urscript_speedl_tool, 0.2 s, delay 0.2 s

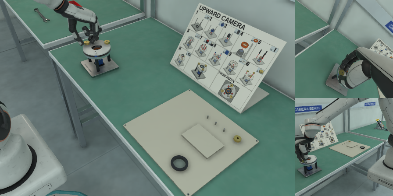R -278 598 1036, 0 100 0, 83 0 56, 26, tips 21 43 176, 34 91 178, 9 90 178, -14 57 94, -30 55 84. Camera 720, 0 68 73, 100 0 0

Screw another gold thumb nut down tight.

speedl(in_tool([0.000, -0.006, -0.001, 0.00, 0.00, 0.73]), a=5)
rq_move(221)
set_thumb([0.001, -0.011, 0.001])
set_index([0.000, -0.012, 0.000])
set_middle([0.000, -0.010, 0.000])
set_ring([0.000, 0.000, 0.000])
set_little([0.000, 0.000, 0.000])
